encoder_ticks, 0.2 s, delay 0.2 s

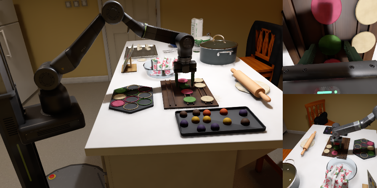R joints 15 59 49 0 72 -78, 694 -232 33, 0 0 -100, 89 -45 0, 68. Torso joints 441. Base. Camera 55 -1146 503, 36 83 -42, 90 -42 -7
2214,2719,2605,2047,2869,1161,68,441,0,0,2048

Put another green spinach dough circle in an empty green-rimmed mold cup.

2214,2725,2605,2048,2864,1160,66,441,0,0,2048
